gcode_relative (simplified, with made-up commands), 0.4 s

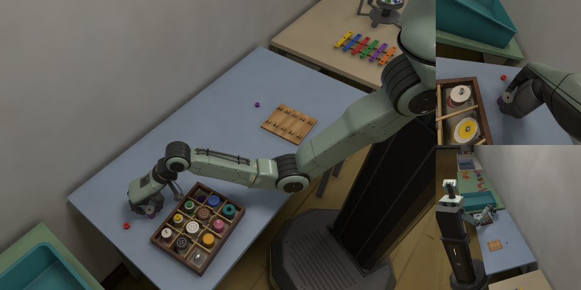R 711 -254 42, 0 0 -100, 96 -29 0, 15, tips 19 32 149, 21 79 151, 7 53 90, -13 48 80. Base. Camera 713 352 1025, -25 -59 -77, -90 43 -4

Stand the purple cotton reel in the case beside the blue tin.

G91 G1 X0.0 Y0.0 Z0.0 A0.0 B0.0 C0.0 S0.0
M100 (thumb) 0.3 6.7 -1.7
M100 (index) 0.4 -5.0 -2.6
M100 (middle) 0.1 0.0 -4.3
M100 (ring) 0.0 0.0 -4.4
